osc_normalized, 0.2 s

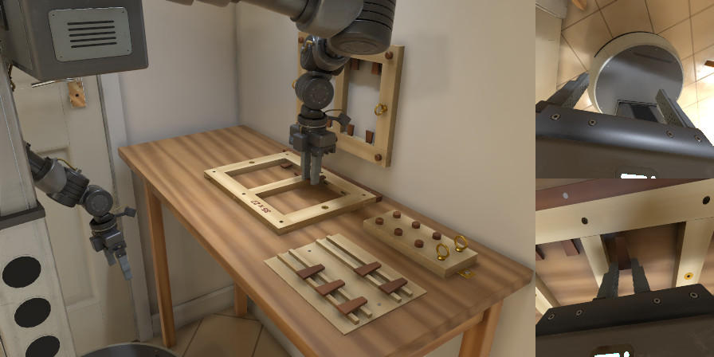R 503 -196 839, 0 0 -100, -4 -100 0, 21. L 140 172 540, 11 -15 -98, 0 -99 15, 110. Base. Camera -198 -891 1270, 58 71 -41, 77 -63 0

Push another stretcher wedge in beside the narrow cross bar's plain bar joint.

[0.005, 0.009, -0.003, -0.003, 0.006, -0.015, 0.65, 0.000, 0.000, 0.000, 0.000, 0.000, 0.000, -1.00, 0.000, 0.000, 0.000]
